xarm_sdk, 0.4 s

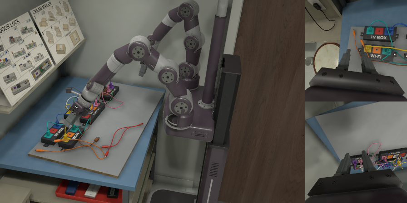R 335 -259 207, 25 -2 -97, 8 100 0, 36. L 561 296 172, 51 24 -83, -10 -94 -33, 36. Base. Camera -17 1504 1074, 13 -85 -51, -98 -19 6
right.set_servo_cartesian([335.0, -259.4, 207.4, -180.0, 14.7, 175.4])
right.set_gripper_position(323)
left.set_servo_cartesian([560.6, 295.7, 171.6, -158.3, -27.2, -16.1])
left.set_gripper_position(323)
base.move(0.0, 0.0, 0.0)

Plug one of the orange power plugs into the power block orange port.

right.set_servo_cartesian([334.8, -259.5, 207.4, -180.0, 14.8, 175.4])
left.set_servo_cartesian([583.1, 294.2, 163.6, -167.8, -30.8, 3.6])
